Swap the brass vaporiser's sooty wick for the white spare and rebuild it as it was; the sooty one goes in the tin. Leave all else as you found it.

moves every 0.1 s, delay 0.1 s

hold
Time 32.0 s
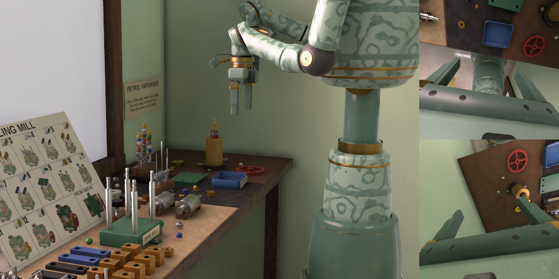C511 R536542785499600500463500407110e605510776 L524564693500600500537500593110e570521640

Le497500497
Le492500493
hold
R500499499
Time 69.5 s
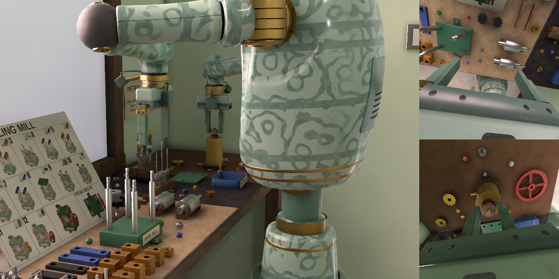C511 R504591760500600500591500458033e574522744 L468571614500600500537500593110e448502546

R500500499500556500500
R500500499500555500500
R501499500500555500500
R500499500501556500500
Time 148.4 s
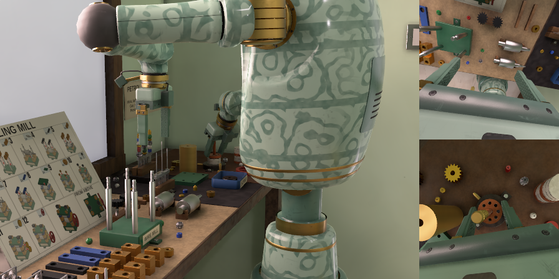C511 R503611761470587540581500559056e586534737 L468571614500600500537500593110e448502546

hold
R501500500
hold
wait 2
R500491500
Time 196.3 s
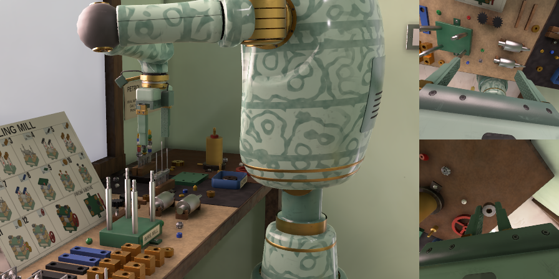C511 R541601777501600501582499557025e593509744 L469571614500600500537500593110e448502546

R458471480499476501500
R456475479500476501500
R455475479500476500500
R456476479500476500500
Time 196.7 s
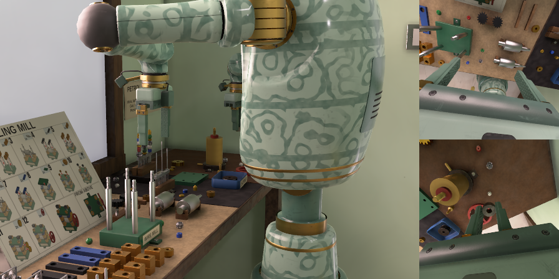C511 R523588769500600500557500582025e590513744 L469571614500600500537500593110e448502546

R459478480500477500500
R468485484500482500500
R477493489499487500500
R487503494499493500500
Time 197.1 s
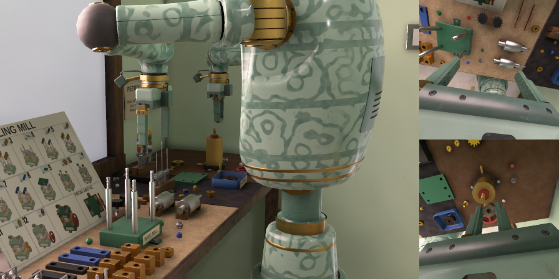C511 R507580761500600501529499596025e578523744 L468571614500600500537500593110e448502546

R495510497500497500500
R499508498
hold
hold
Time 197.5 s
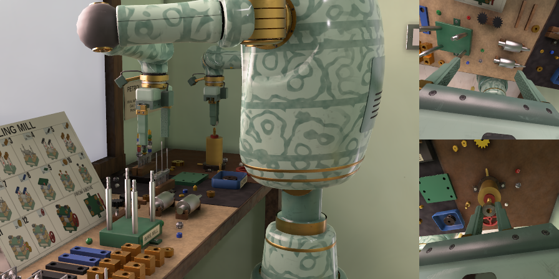C511 R504583760500600500525500597025e575526743 L468571614500600500537500593110e448502546

R501500500
R500502500
R500504500
R500504500
R500504500
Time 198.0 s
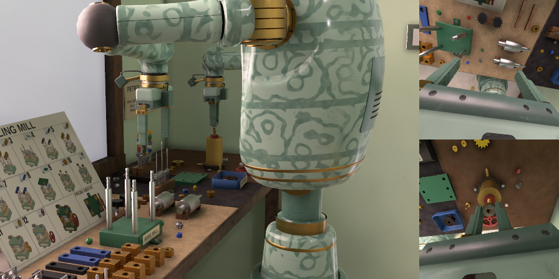C511 R504584760500600500525500597025e575527742 L468571614500600500537500593110e448502546

R500505500
R501505499
R501505499
R501505500
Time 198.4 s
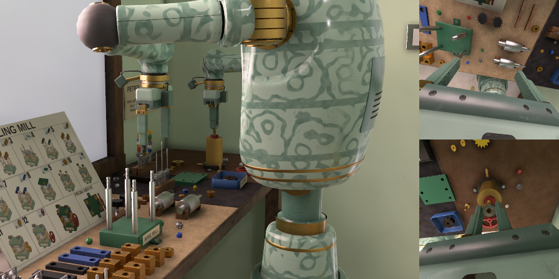C511 R504586760500600500525500597025e574528742 L468571614500600500537500593110e448502546

R500505500
R500505500
R500505500
R501505500
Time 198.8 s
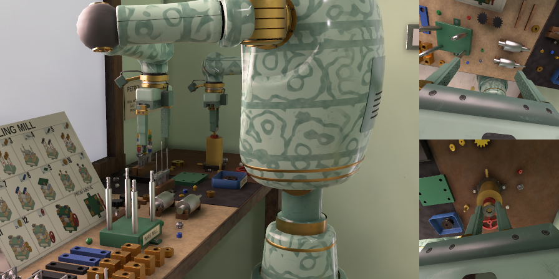C511 R504589760500600500525500597025e574529741 L468571614500600500537500593110e448502546

R501504499
R500499500
hold
hold
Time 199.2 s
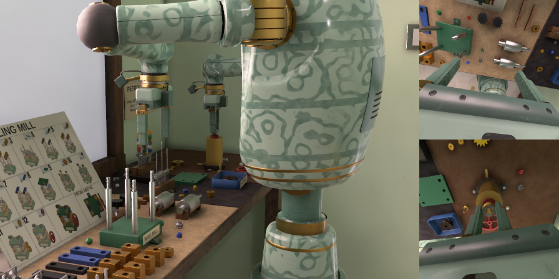C511 R504590760500600500525500597025e574529741 L468571614500600500537500593110e448502546

hold
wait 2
R500499500500522501500
R500499500500544501500
R500499500501552500500
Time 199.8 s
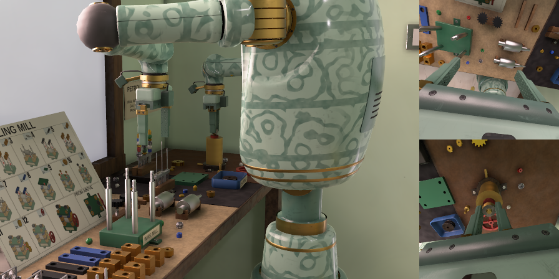C511 R504590760500600500537500593025e574529741 L468571614500600500537500593110e448502546

R500499500501553500500
R500499500500553500500
R500499500501553500500
R500499500501553500500
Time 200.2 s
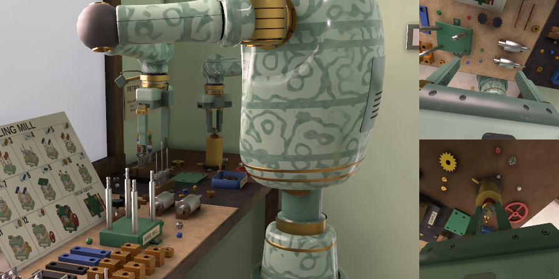C511 R504590760500600500592500539025e574528742 L468571614500600500537500593110e448502546

R500499500500553500500
R500499500500553500500
R500499500500552500500
R500499500500553499500
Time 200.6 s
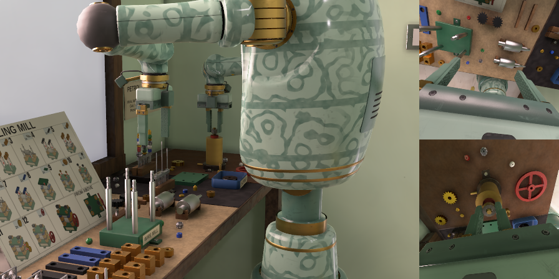C511 R504590760499600500592501461025e575526743 L468571614500600500537500593110e448502546

R500499500500553499500
R500499500500553500500
R500499500500553500500
R500499500500553499500
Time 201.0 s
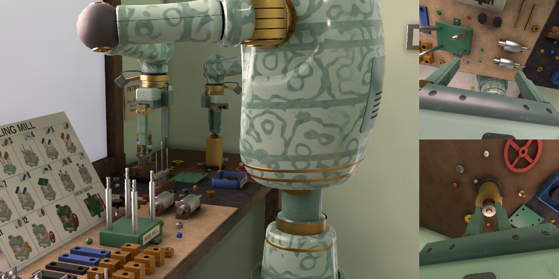C511 R504590760499600500537500407025e575525743 L468571614500600500537500593110e448502546

R500499500500553499500
R500499500501553500500
R500499500501553500500
R500499500500553500500
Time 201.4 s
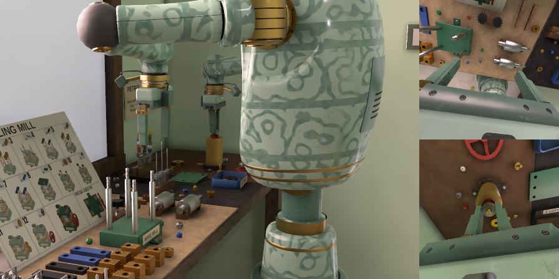C511 R504590760500600500459500409025e574524744 L468571614500600500537500593110e448502546

R500499500501552500500e500503499
R500499500501552500500
R500499500500553500500
R500499500500553500500
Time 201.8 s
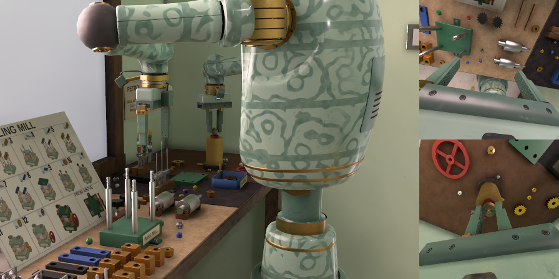C511 R504590760499600500406499465025e575524743 L468571614500600500537500593110e448502546

R500499500501553499500
R500499500500553499500
R500500500500549499510
R500500500500531500509
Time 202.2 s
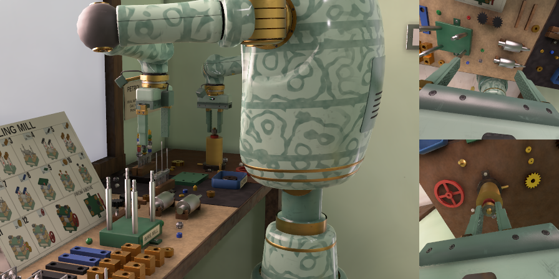C511 R504590760499600500410500543025e574523744 L468571614500600500537500593110e448502546

R500500499500511500500
hold
hold
R501499500500500500500
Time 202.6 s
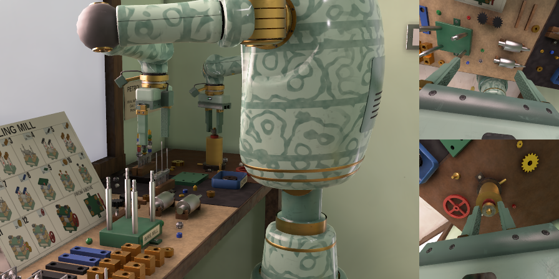C511 R504590760500600500425500566034e574522744 L468571614500600500537500593110e448502546

hold
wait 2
R500500499500477500500
R500500499500454500500
R500500500500445500500
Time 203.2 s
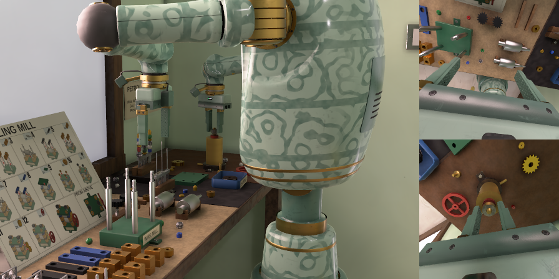C511 R504590760500600500417500556034e574522744 L468571614500600500537500593110e448502546

R501500500500444500500
R501499500500444500500
R500499500500445500500
R500500500500445500500
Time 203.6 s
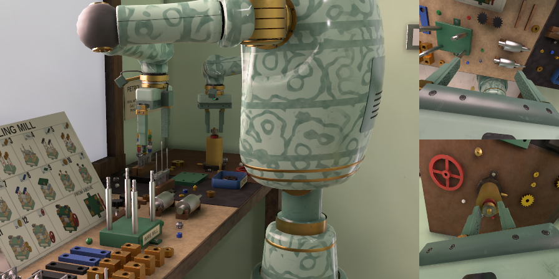C511 R504590760499600500403500476034e574523744 L468571614500600500537500593110e448502546

R500500500500444500500
R500499500499444500500
R501500499499445499500
R501500499500445500500
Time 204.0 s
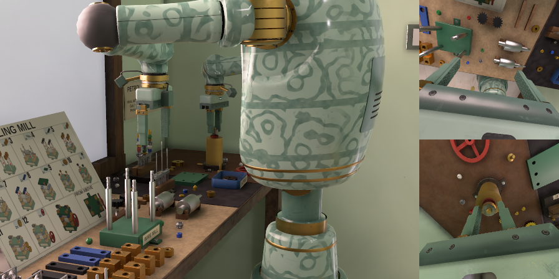C511 R504590760499600500453500412034e574524743 L468571614500600500537500593110e448502546

R500499500500444500500
R500499500500444500500
R500500499500445500500
R500500500500445500500
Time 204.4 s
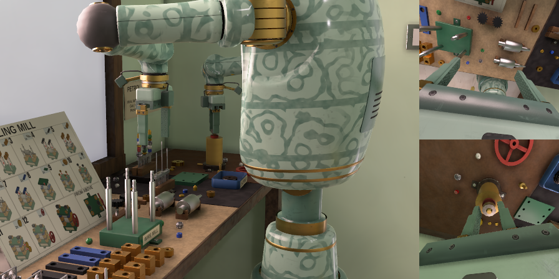C511 R504590760500600500534500406034e574525743 L468571614500600500537500593110e448502546

R500499500500445500500
R501499500499444500500
R501500500499444500500
R500500500500445501500
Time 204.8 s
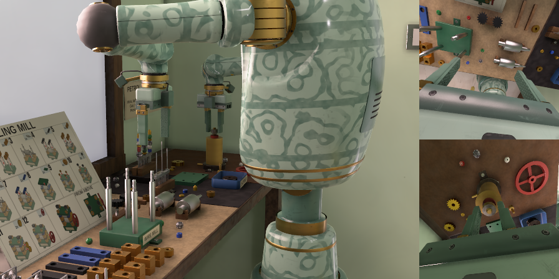C511 R504590760500600500593500463034e574526743 L468571614500600500537500593110e448502546

R500499499500445501500
R500499499500444500500e500507497
R500500500500444500500
R501500500500445500500
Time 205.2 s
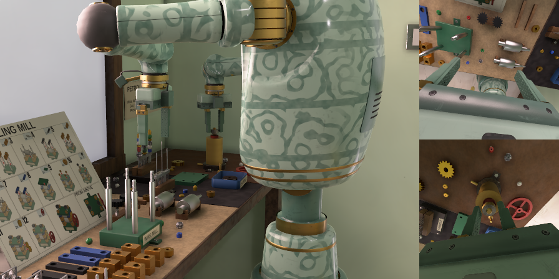C511 R504590760500600500590500544034e574528742 L468571614500600500537500593110e448502546

R501500500500445500500
R500499500500444500500
R500499500499448500466
R500500500499468500500
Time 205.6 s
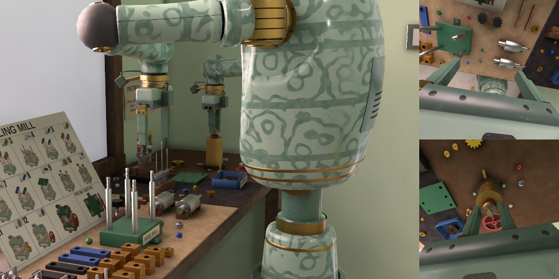C511 R504590760500600501528500596034e574529741 L468571614500600500537500593110e448502546

R500500500500489500500
hold
hold
R500500500500523500500
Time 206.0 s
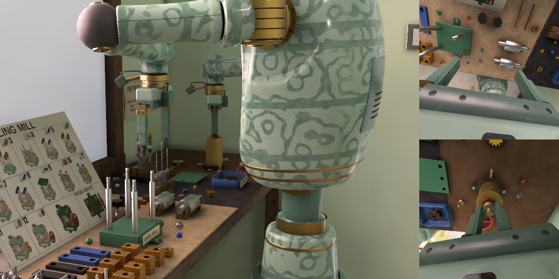C511 R504590760500600500499500600024e574530741 L468571614500600500537500593110e448502546

R500500500500546500500
R500500500501555500500
R500500500501556500500
R500500500501556500500
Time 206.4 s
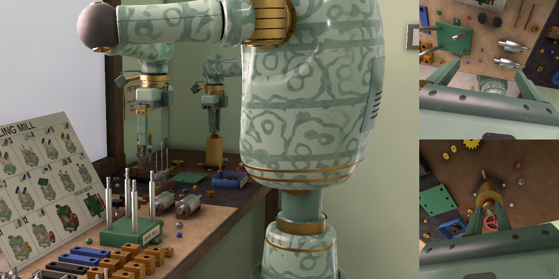C511 R504590760500600500551500586024e574529742 L468571614500600500537500593110e448502546

R500500500501555500500
R500500500501555500500
R500500500501556499500
R500500500500556499500
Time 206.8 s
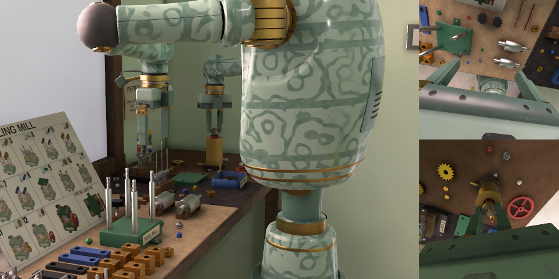C511 R504590760499600500598501519024e575527742 L468571614500600500537500593110e448502546

R500500500500555500500
R500500500500555500500
R500500500500556499500
R500500500500556499500
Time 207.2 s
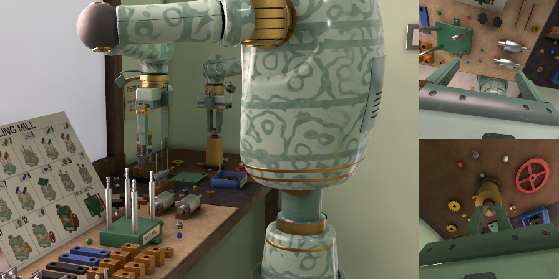C511 R504590760499600500580500440024e575526743 L468571614500600500537500593110e448502546

R500500500500555500500e500501500
R500500500500555500500
R500500500500556500500
R500500500501556500500
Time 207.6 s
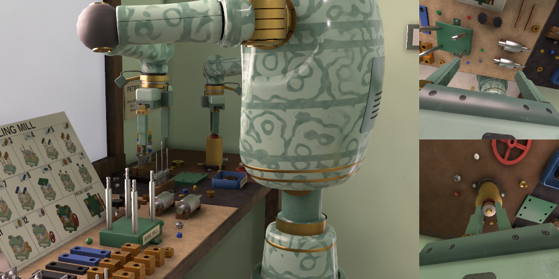C511 R504590760500600500509500400024e575525743 L468571614500600500537500593110e448502546

R500500500500555499500
R500500500500556500500
R500500500501556500500
R500500500501555500500
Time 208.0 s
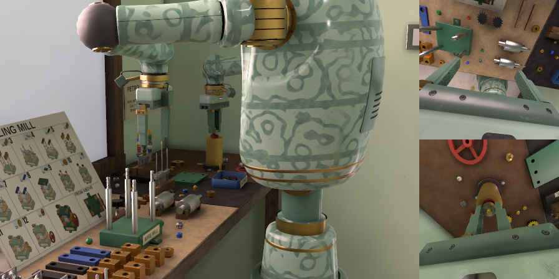C511 R504590760500600500432500427024e574524744 L468571614500600500537500593110e448502546

R500500500501555500500
R500500500501556500500
R500500500500556500500
R500500500500555500500
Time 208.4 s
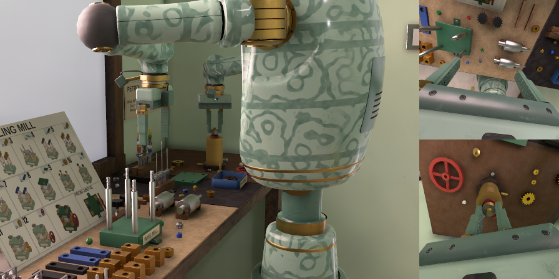C511 R504590760499600500400499501024e574523744 L468571614500600500537500593110e448502546

R500500500500552499510
R500500500500533499509
hold
hold
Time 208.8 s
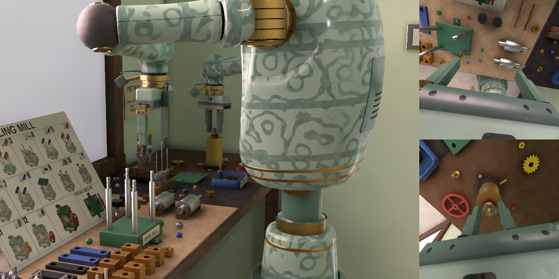C511 R504591760500600500424500565033e574522744 L468571614500600500537500593110e448502546

hold
hold
hold
R500500499500477500500
R500500499500454501500
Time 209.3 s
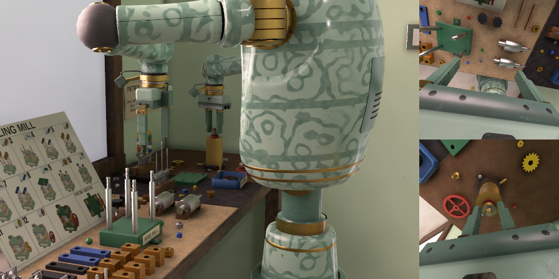C511 R504591760500600500422500563033e574522744 L468571614500600500537500593110e448502546

R501500500500445501500
R501499501500445500500
R500499500500445500500
R500500499500445500500
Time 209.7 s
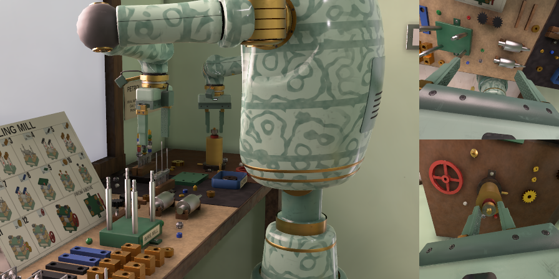C511 R504591760500600500401500486033e574523744 L468571614500600500537500593110e448502546

R501500500500444500500
R501499500500444500500
R500499500500445500500
R500500500500445499500
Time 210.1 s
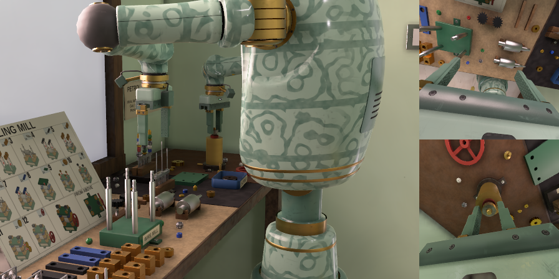C511 R504591760499600500444500417033e575524744 L468571614500600500537500593110e448502546

R500500500500444499500
R500499499499444500500e500506497
R501499499499445500500
R501500500500445500500
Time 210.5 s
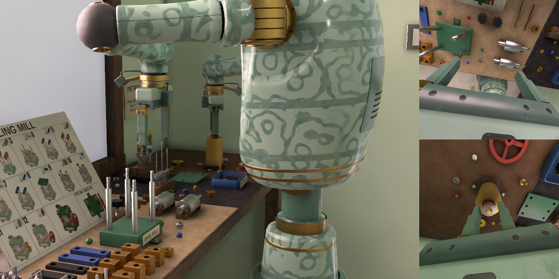C511 R504590760500600500524500403033e574525743 L468571614500600500537500593110e448502546

R500500500500444500500
R500500500500444500500
R500499500500445500500
R500499500499445500500
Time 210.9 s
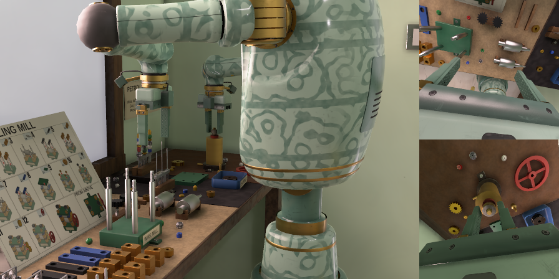C511 R504591760500600500588500453033e574527742 L468571614500600500537500593110e448502546

R500500499499445500500
R500500499500445501500
R501500500500444501500
R501499500500444500500
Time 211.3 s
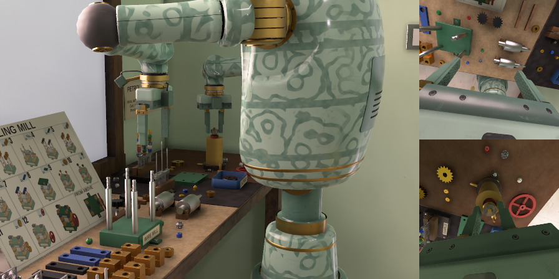C511 R504591760500600500594500534033e574528742 L468571614500600500537500593110e448502546

R500499500500445500500
R500499500500445500500
R501500500499444500500
R501500500499448500467
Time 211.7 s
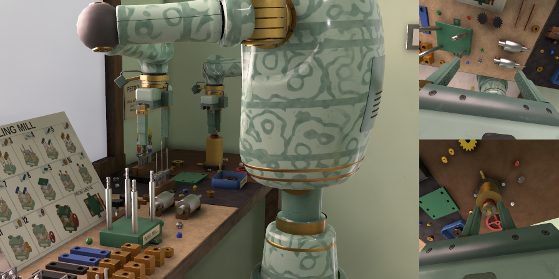C511 R504590760500600500538500592033e574528742 L468571614500600500537500593110e448502546

R500500500500468500500
R500500500500489500500
hold
hold
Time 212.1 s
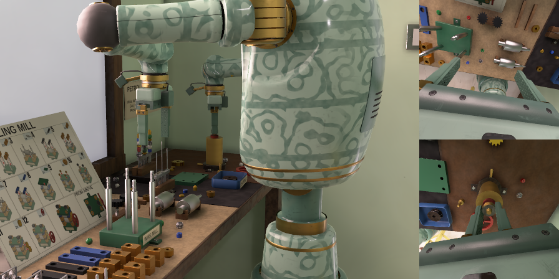C511 R504591760500600500500500600024e574529741 L468571614500600500537500593110e448502546

R500500500500523500500e501502499
R500500500501546500500
R500500500501555500500
R500500500501556500500
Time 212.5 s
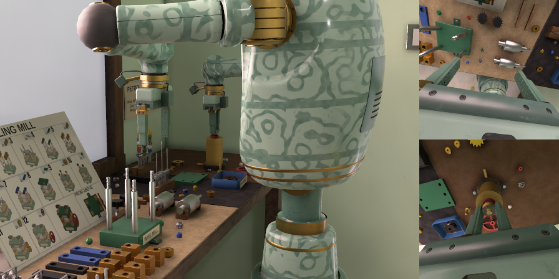C511 R504591760500600500542500591024e574529741 L468571614500600500537500593110e448502546

R500500500501556500500
R500500500501555500500
R500500500501555500500
R500500500501556499500
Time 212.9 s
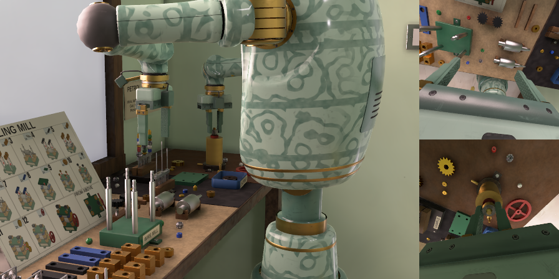C511 R504591760499600500596501529024e575528742 L468571614500600500537500593110e448502546

R500500500500555499500
R500500500500555500500
R500500500500556500500
R500500500500556499500
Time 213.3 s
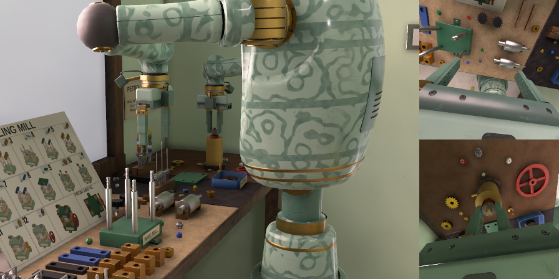C511 R504591760499600500586501449024e574526743 L468571614500600500537500593110e448502546

R500500500500556499500
R500500500500555500500
R500500500500555500500
R501500500500555500500
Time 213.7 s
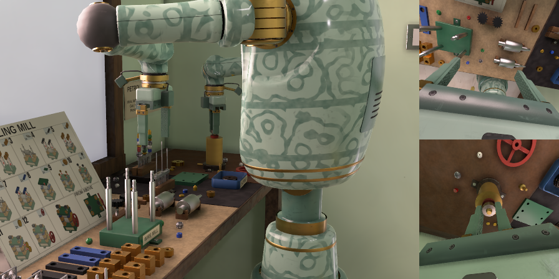C511 R504591760500600500519500402024e574525743 L468571614500600500537500593110e448502546

R500500500501556500500
R500500500500556499500
R500500500500556500500e500501500
R500500499501555500500
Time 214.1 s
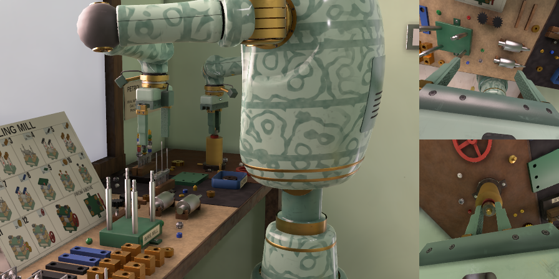C511 R504591760500600500440500420024e574524743 L468571614500600500537500593110e448502546

R500500499501555500500
R500500499500556500500
R500500499500556500500
R500500499500556500500
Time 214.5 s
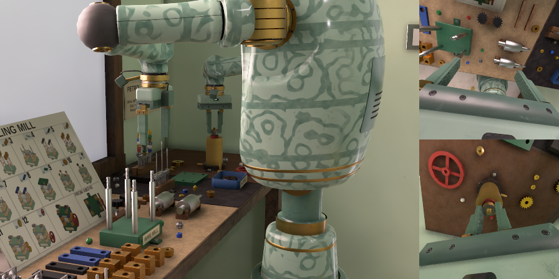C511 R504591760499600500400499491024e574523744 L468571614500600500537500593110e448502546

R500500499500555500500
R500500499500551500510
R500499499500532500509
R500499500500512500500
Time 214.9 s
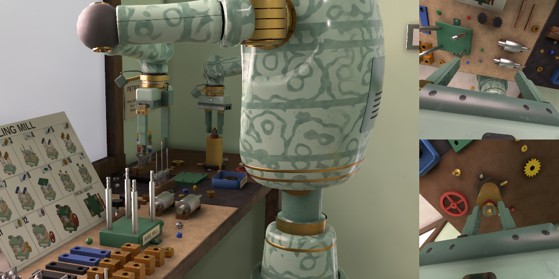C511 R504591760499600500422500563034e574522744 L468571614500600500537500593110e448502546

hold
hold
hold
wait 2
R501499500500477500500
